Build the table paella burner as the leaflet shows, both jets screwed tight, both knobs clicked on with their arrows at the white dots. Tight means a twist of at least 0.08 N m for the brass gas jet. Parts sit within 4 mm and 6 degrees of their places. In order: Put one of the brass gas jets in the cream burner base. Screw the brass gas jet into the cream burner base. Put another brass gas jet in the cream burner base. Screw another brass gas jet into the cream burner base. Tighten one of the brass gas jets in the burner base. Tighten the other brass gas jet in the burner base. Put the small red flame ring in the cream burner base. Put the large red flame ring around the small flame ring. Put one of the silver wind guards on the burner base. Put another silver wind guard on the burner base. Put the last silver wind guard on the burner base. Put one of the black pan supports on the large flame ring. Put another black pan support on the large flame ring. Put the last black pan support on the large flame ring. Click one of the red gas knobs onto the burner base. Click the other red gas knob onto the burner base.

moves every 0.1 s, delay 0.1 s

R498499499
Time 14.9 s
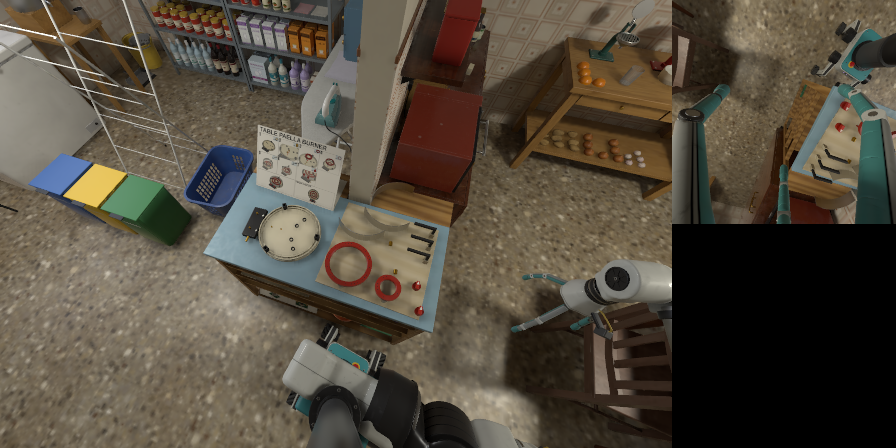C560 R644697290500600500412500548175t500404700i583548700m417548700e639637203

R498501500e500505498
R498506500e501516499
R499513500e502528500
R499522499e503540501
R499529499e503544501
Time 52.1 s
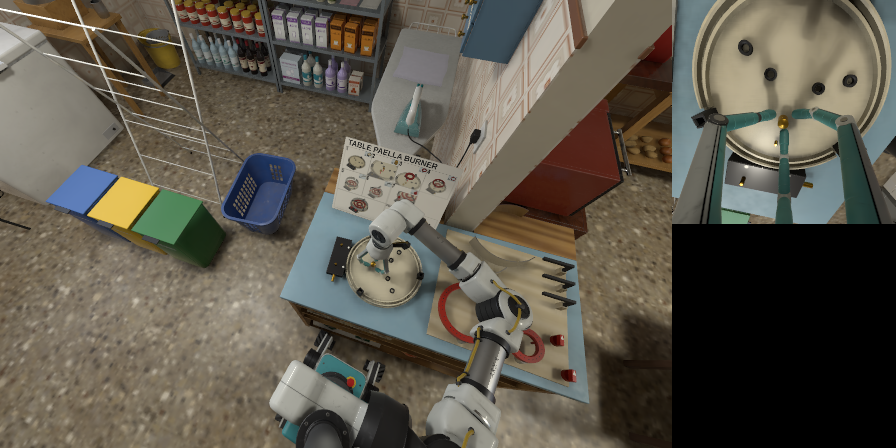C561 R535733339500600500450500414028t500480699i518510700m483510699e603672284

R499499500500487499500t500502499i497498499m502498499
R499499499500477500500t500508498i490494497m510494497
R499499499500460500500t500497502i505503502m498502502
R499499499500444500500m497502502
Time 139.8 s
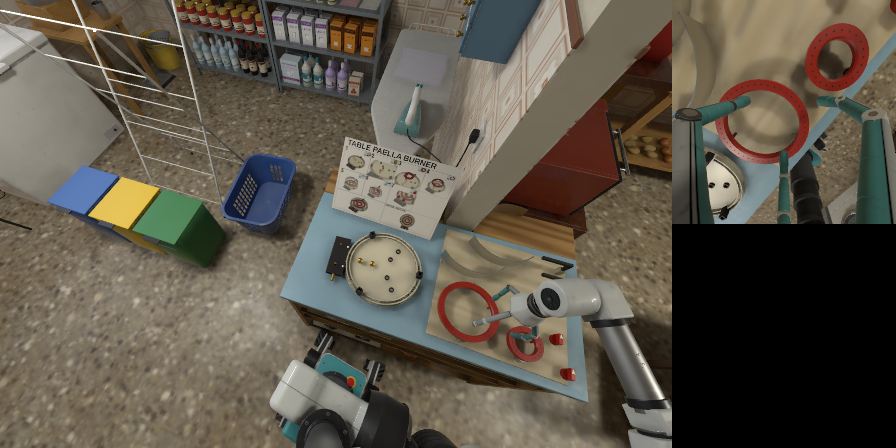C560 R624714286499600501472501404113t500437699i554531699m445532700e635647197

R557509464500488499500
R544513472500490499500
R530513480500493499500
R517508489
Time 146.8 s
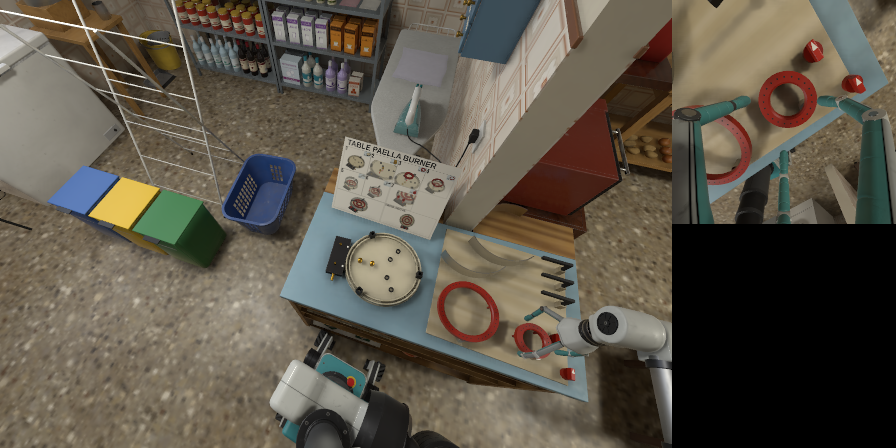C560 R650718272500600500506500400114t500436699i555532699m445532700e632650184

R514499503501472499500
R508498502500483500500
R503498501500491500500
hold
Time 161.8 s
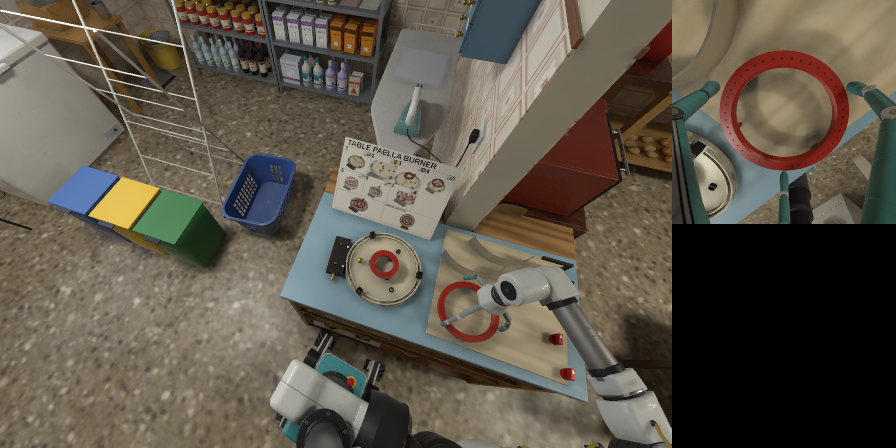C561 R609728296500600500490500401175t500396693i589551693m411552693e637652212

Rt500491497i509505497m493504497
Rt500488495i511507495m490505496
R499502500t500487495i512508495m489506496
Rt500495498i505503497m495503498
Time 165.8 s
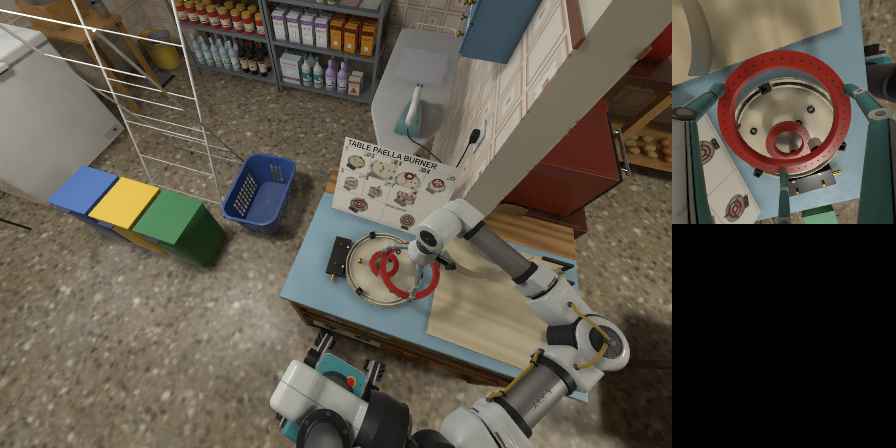C561 R558713328501600499405500469175t500400697i586551697m411552695e623644264

R456508524501528501500
R470515517501519501500
R484518508i469481508m533482509
R492515503501505500500
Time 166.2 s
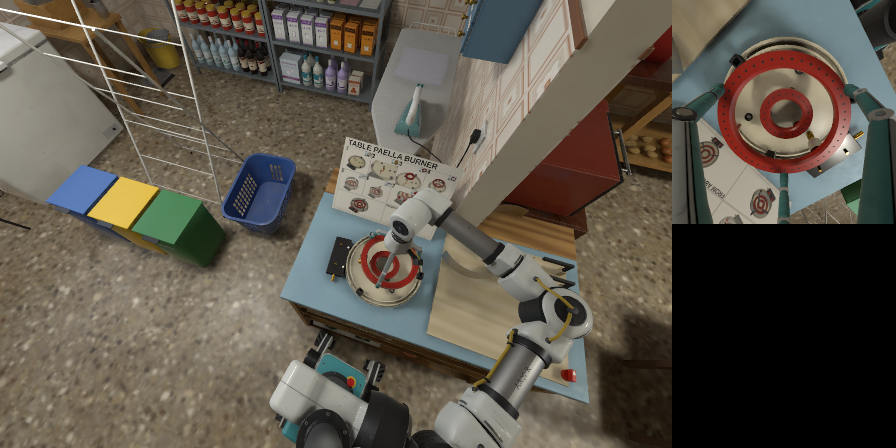C561 R545716336500600500400500499175t500400697i586551697m411552695e613644278

R497509501
hold
hold
hold
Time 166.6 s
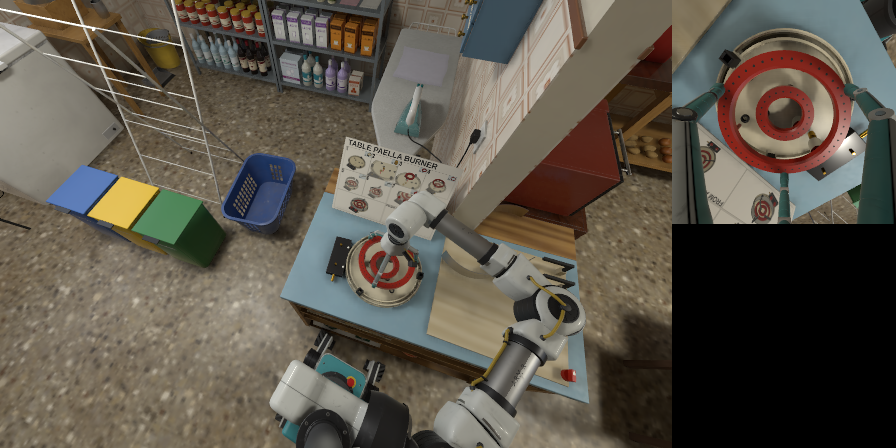C561 R544719337500600500400500502175t500400697i586550697m411552695e611646279

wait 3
R498499499
R498501498
R498504498
R498507499
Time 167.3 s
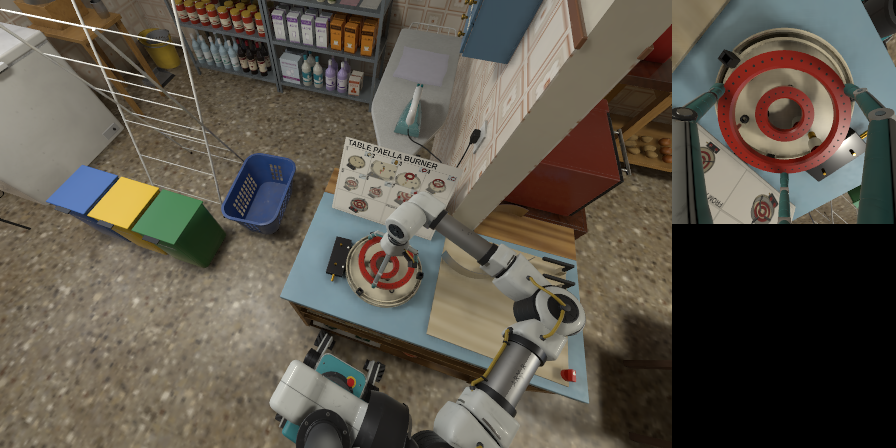C561 R544720336500600500400500502175t500400697i586550697m411552695e611646279

R498511499
R498513499
R499514499
R499512500
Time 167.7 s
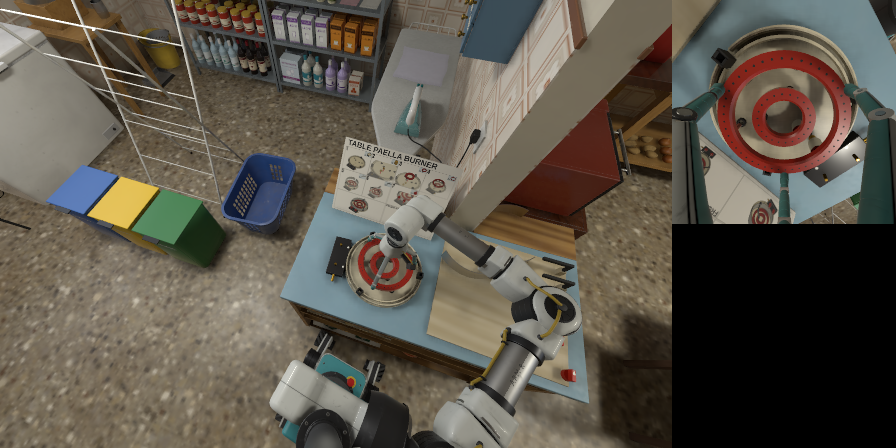C561 R544724336500600500400500502175t500400697i586550697m411552695e611648279

R499509499
R499505500
hold
Rt499523506m534481509
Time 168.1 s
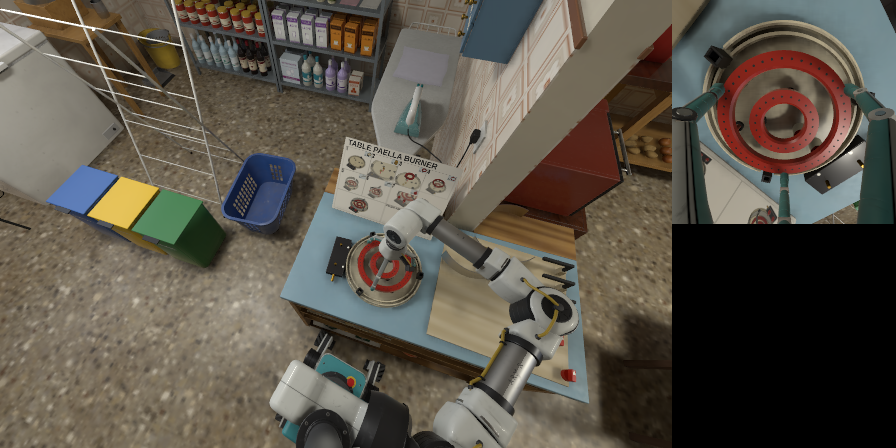C561 R544728336500600500400500502175t500400697i586550697m411552695e611650279

hold
hold
R499499499500499500500
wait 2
R498499499500500500500
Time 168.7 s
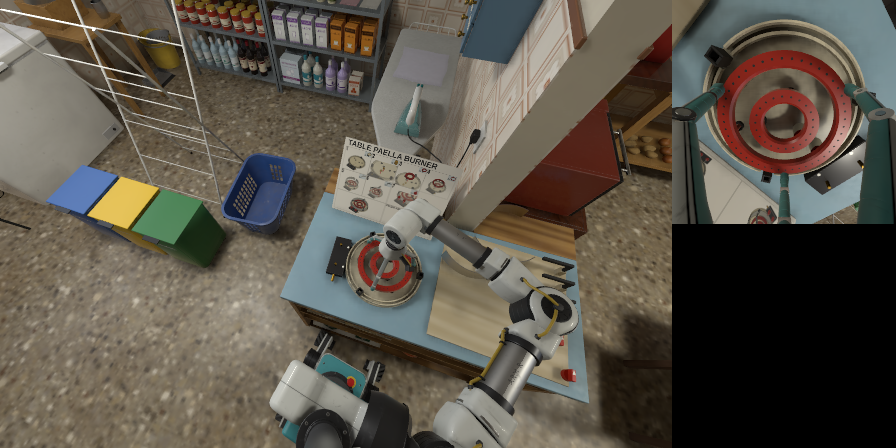C561 R544728336501600501400501502175t500400696i586550697m411552695e611650279

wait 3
R499498499
hold
hold
R499498500
hold
Rt499523507i467482509m533482510
hold
hold
R499499499t499516505i477487507m523487508
Rt500504502i493496503m507496503
Rt500499500i501500500m500500499
Rt500499499i501500499m499500499
Rt500498498i501501498m499501498
Rt500498498i502501498m498501499
Rt500497498m498501498
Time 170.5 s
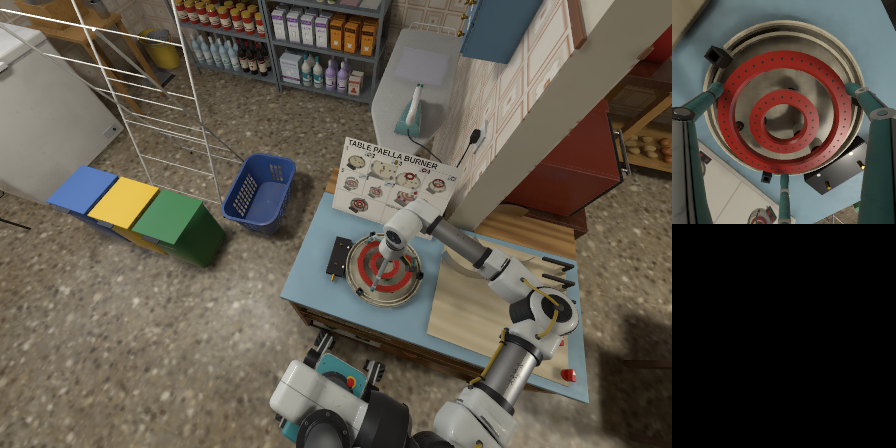C561 R544728336501600500400501502175t500398695i588552696m409554694e612650279

R498499500t500499499i502501499
Rt500498499i503501498m499500499
R498497500t500498499i503501498
R499494500t500497499i503501498m499499500
R499488500
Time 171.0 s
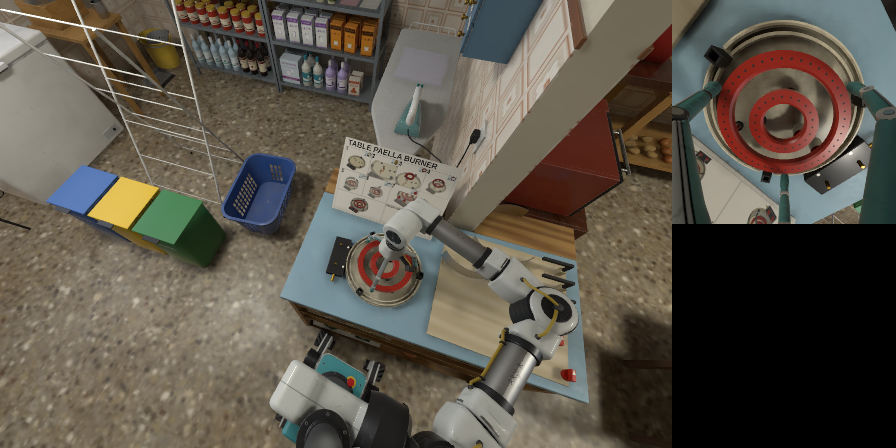C561 R544728336501600500400501502175t500394693i592553693m407555692e611650279

R499483500
R498483499t500499500
R498487499
R498492499
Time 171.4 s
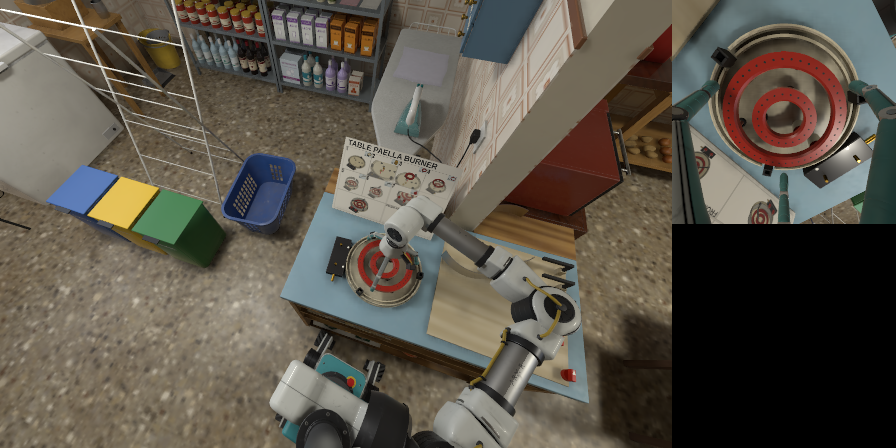C561 R544724336501600501400501502175t500392692i593554692m406554692e612648279

hold
hold
hold
R500498500t500502501i501501500m499500500
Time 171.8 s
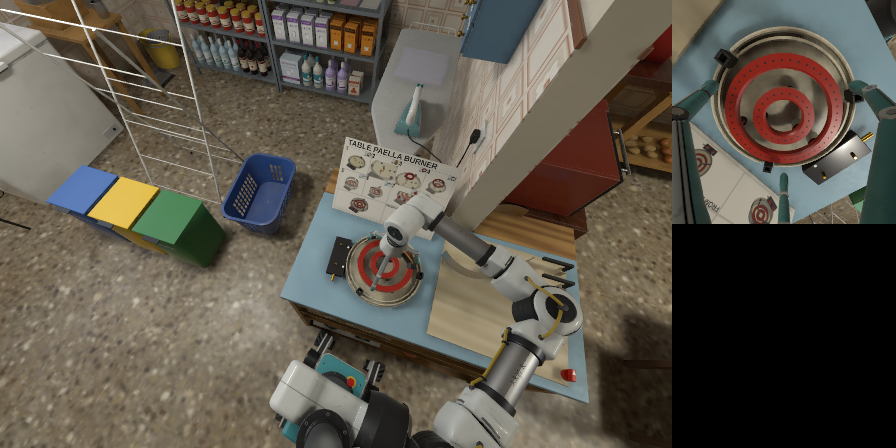C561 R544722336501600501400501502175t500391693i593554692m406554692e611647279

R505494499500497500500t500508505i496498504m504498504
R513489498500493500500t500513507i491495507m509495507
R528487497500487500500t500513505i489494507m511494507
R542487495500480500500t500513502i488493504m512493504
R558490493499473500500t500511501i489494502m511494502
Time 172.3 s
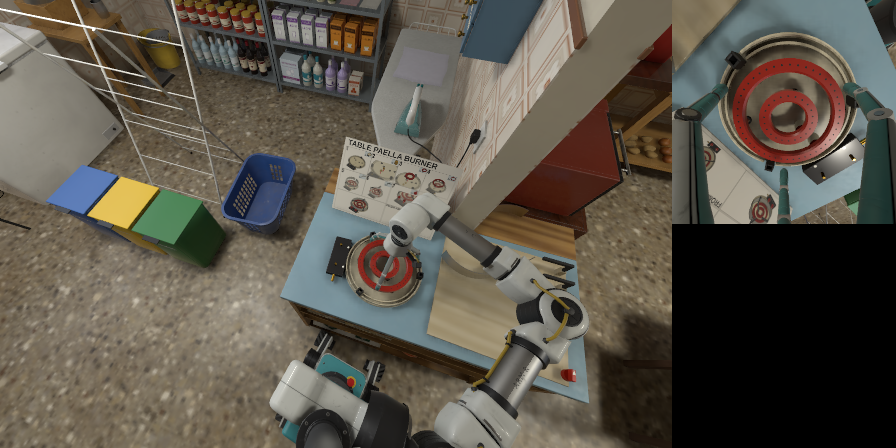C561 R548720336500600501400501495175t500404699i586550698m414550698e614646277

R569492492499467500500t500513500i491494500m510494500
R577494491500464499500t500512500i490494500m510494500
R580495491500462499500t500511500i490494500m510494500
R581495490500461499500t500512500i490494500m510494500
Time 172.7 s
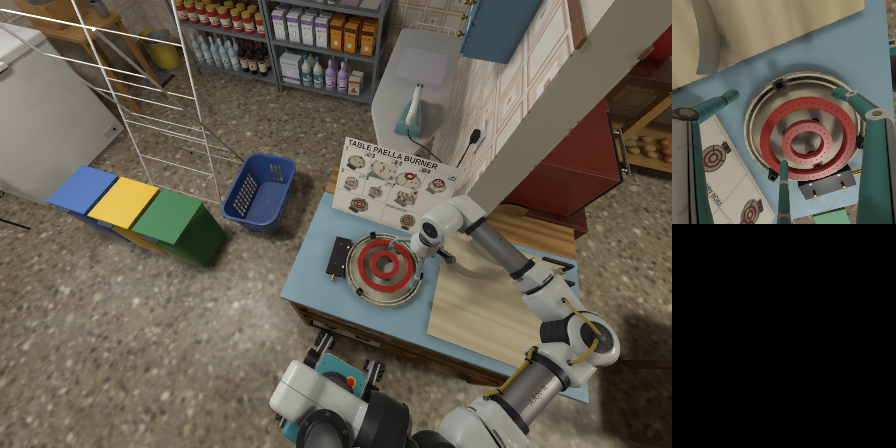C561 R568717334500600500407500463152t500421700i573542700m428542700e623646264

R581495491499461500500t500512500i490494500m510494500
R580495491499461500500t500511500i490494500m510494500e518500460
R579496491500462500500t500512500i490494500m510494500e515498463
R573498491500465499500t500512500i490494500m510494500
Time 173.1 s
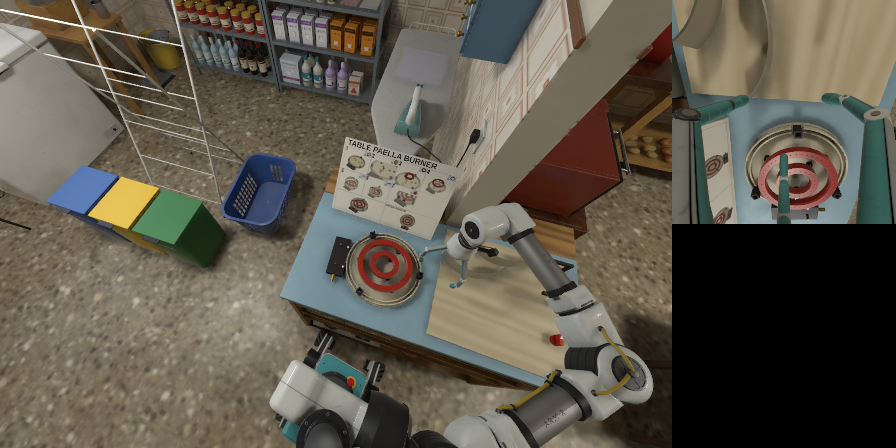C561 R594716331499600500430499428122t500435700i560534700m441534700e630647250

R564502492500469499500t500512500i490494500m510494500
R548506494500476499500t500512500i489494500m511494500
R533508496500483499500t500512500i489494500m511494500
R518506498t500512500i489494500m511494500
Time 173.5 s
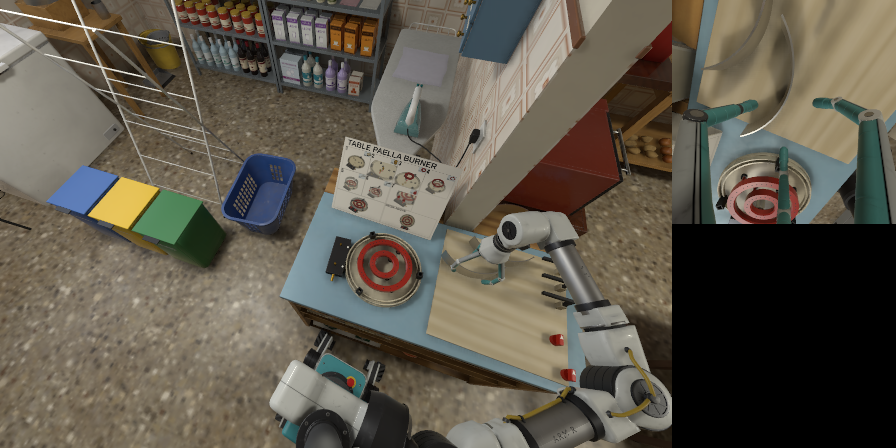C561 R615716328499600499460499408092t500451700i547527700m453527700e633647241

R508503499t500512500i490494500m510494500
Rt500512500i490494500m510494500
Rt500512500i490494500m510494500
R499499499500500500500t500512500i489494500m511494500
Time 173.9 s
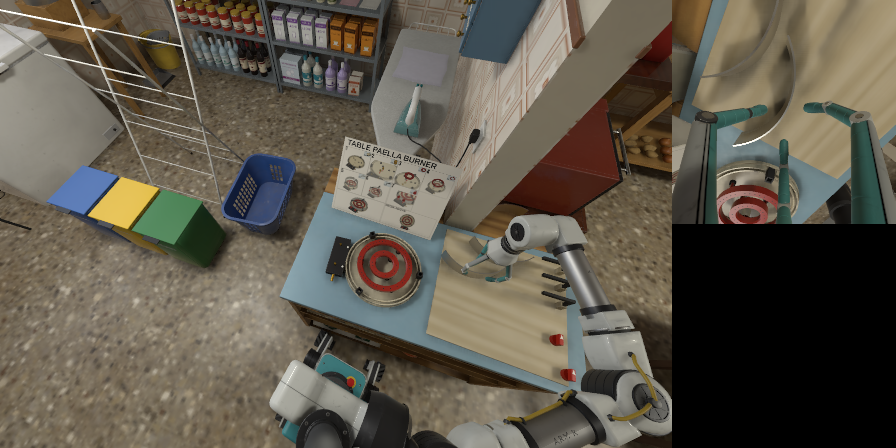C561 R620718328500600499467499406062t500466700i534519700m466519700e633647240

Rt500506500i489494500m511494500
Rt500505500i489494500m511494500
Rt500504499i496498499m504498499
Rt500513497i489494496m511494496
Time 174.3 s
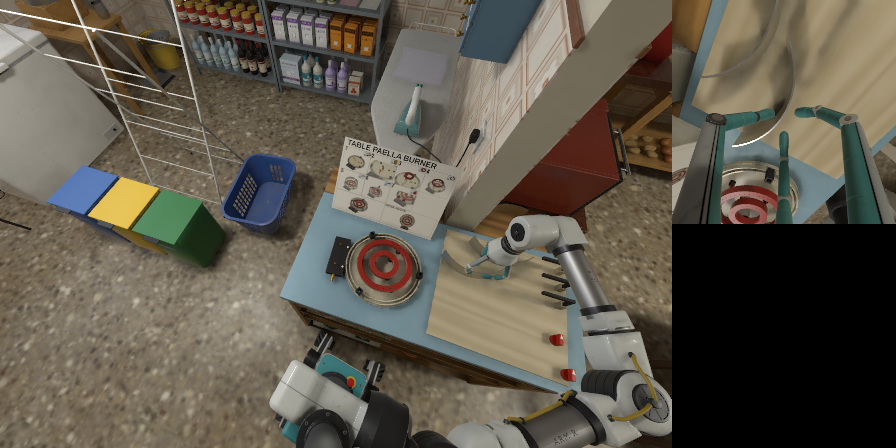C561 R620718328500600499467499405034t500477700i521512700m480512700e633647240

Rt500501500i498499500m502499500
Rt500506498i489493497m511493497
Rt500495501i503502502m497502502
R498499500t500497501
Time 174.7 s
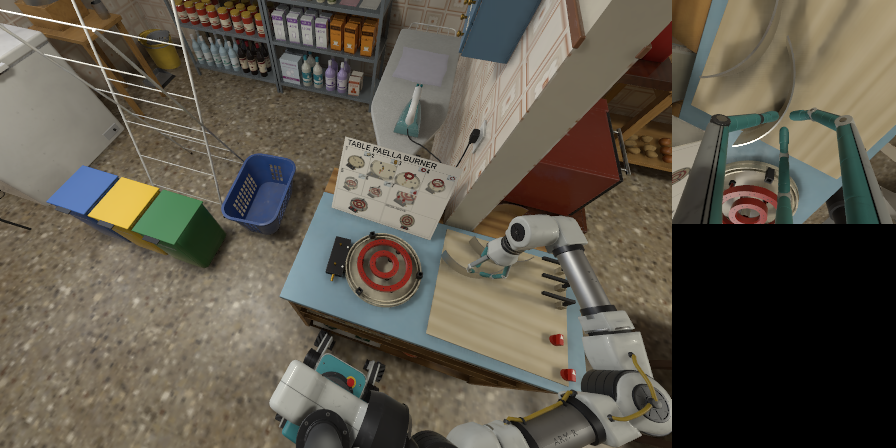C561 R620718328500600499467499405019t500484698i514508698m487508698e633647240

R498501500
R499504500501499500500
R499510500
R499515499
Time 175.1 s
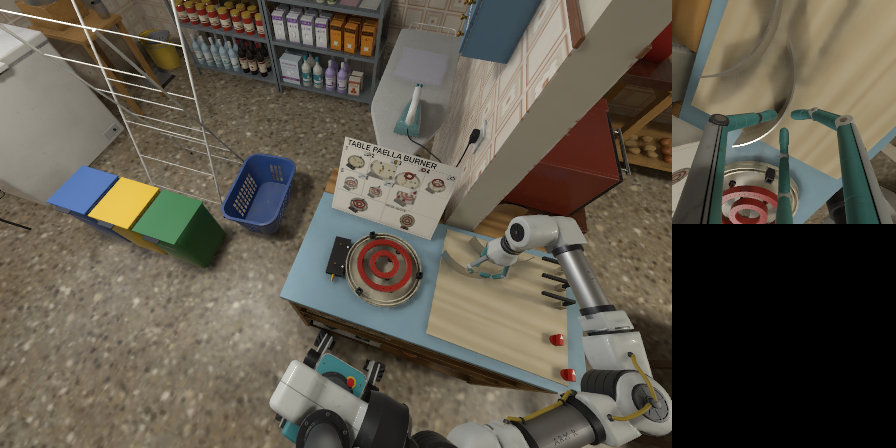C561 R620719328500600500468500405025t500481699i516510699m484510699e633648240

R499519499
R498520500
R498517499
R498512500
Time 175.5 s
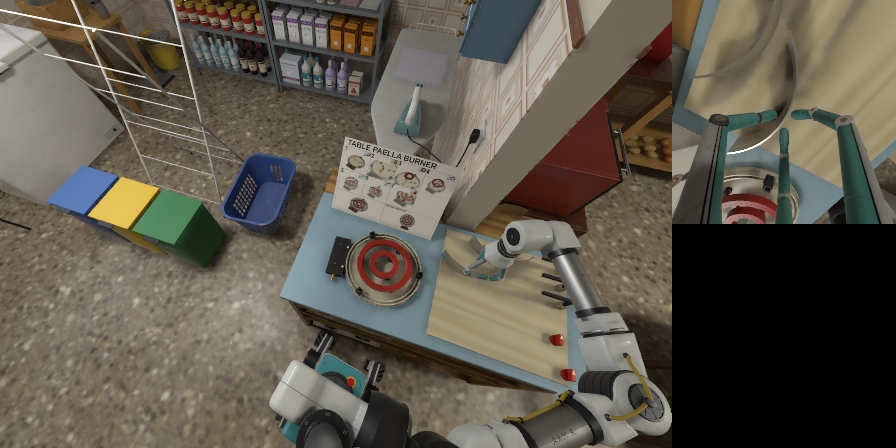C561 R620725328500600500468500405025t500481699i516510699m484510699e633650239

hold
hold
R499500499
hold
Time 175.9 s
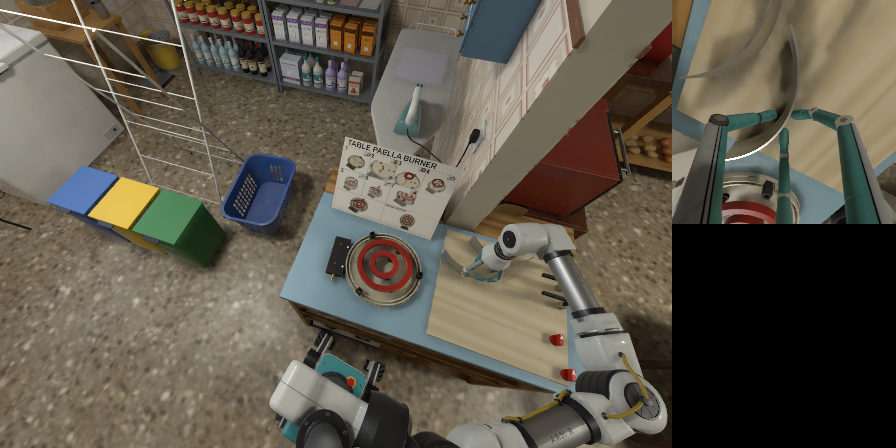C561 R620728328500600500468500405025t500481699i516510699m484510699e633652239

hold
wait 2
Rt500513497i493496500m507496500
hold
Rt500512497
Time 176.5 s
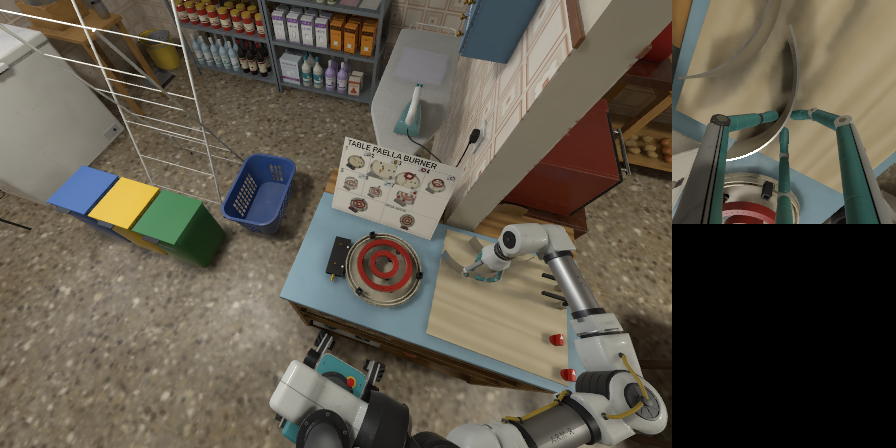C561 R620728328500600500468500405016t500488698i513508699m487508699e633652239

Rt500510498
Rt500510498
Ri499498500
Ri499496500m500496500
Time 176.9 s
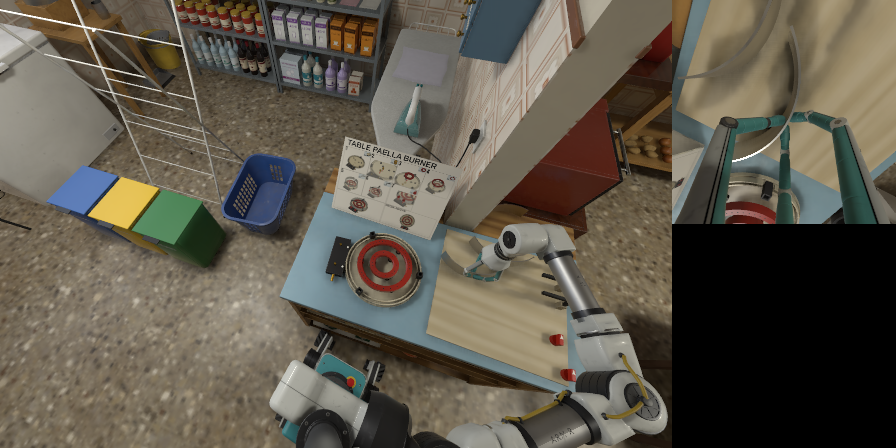C561 R620728328500600500468500405006t500497697i510508700m490508700e633652239

Ri499493500m500493500
Ri498491500m501491500
Ri498490499m501490499
Ri498490497m502489498
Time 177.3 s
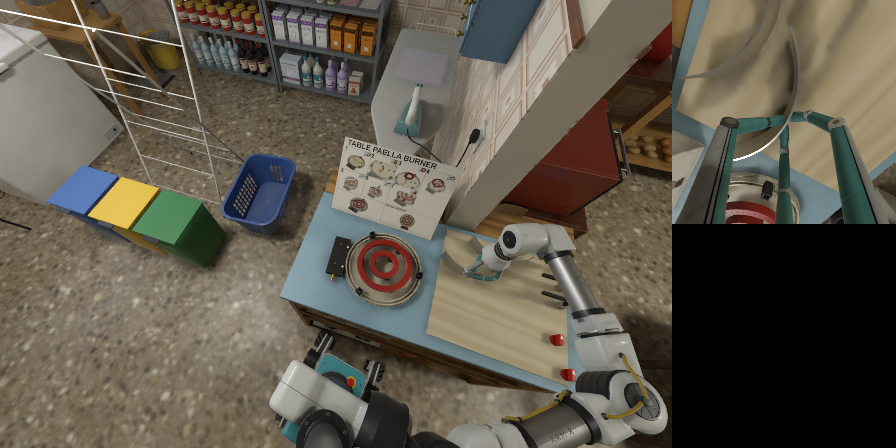C561 R620728328500600500468500405005t500496697i510506701m490506700e633652239

hold
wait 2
R499494500
R498487500500501499500
R493474501500503499500
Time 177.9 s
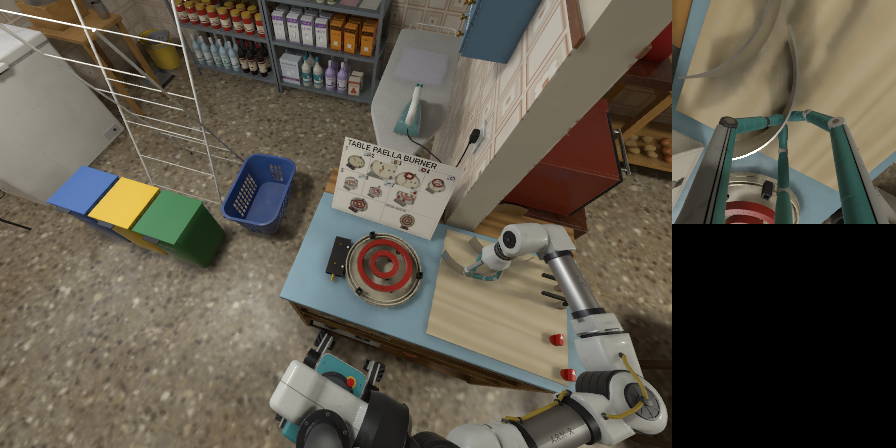C561 R620728328500600500468500405005t500494698i510504700m490504700e633652239

R484461502500506500500
R468449505500512500500
R452444507500518500500
R435447510500525500500e489476527
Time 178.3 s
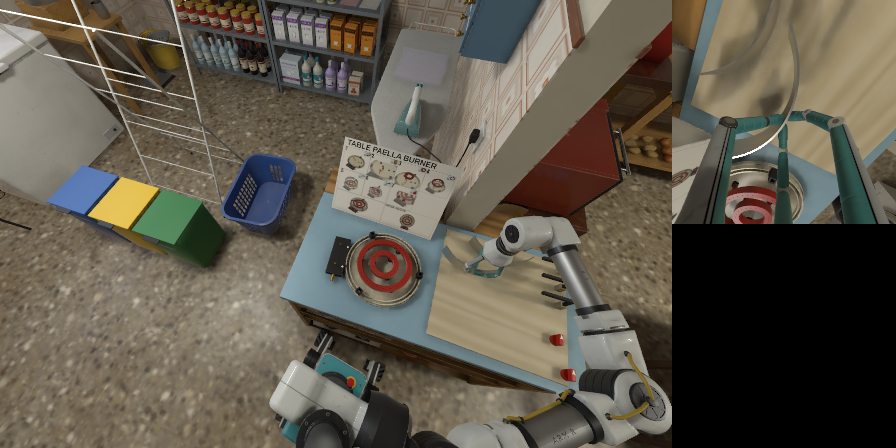C561 R616718328500600500462500407005t500494698i510504700m490504700e633648241

R424455511500530500500e485476534
R417469512499533500500
R414482512499534501500
R414495513499534501500
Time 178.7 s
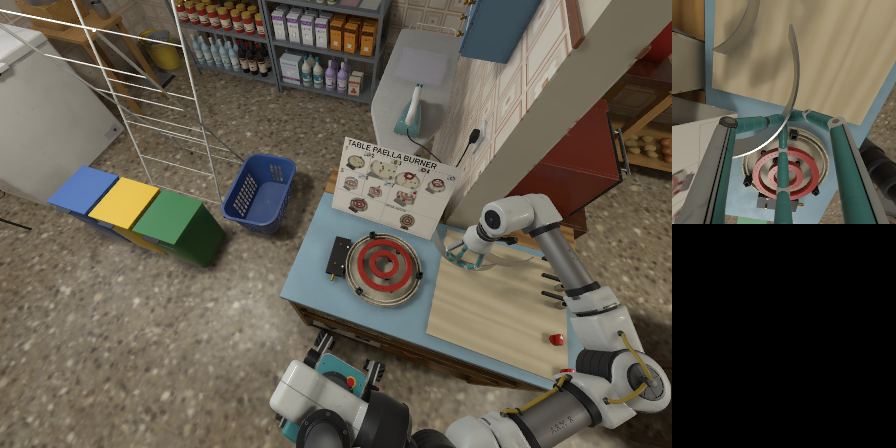C561 R595703333500600500437500422005t500494698i510504700m490503700e629640251

R413502512500535501500
R413506512500535500500
R413508512500535500500
R413509513500535501500
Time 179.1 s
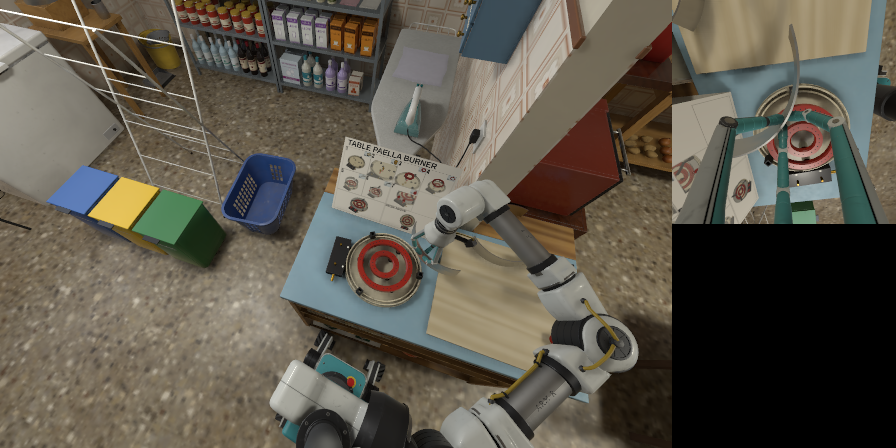C561 R568703337500600500413500451005t500494698i510504700m490503700e621639266

R413509513500535501500
R413510513500535501500e452500547
R414512512500534501500e448499545
R420518511500532501500
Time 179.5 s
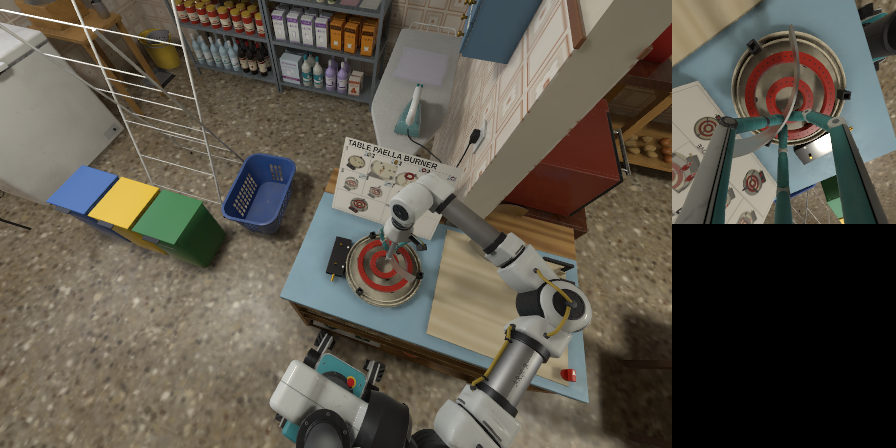C561 R541706342500600500401500488005t500494698i510504700m490503700e607639283

R428524510501529501500
R445526507501522500500
R461522505501516500500
R478514502
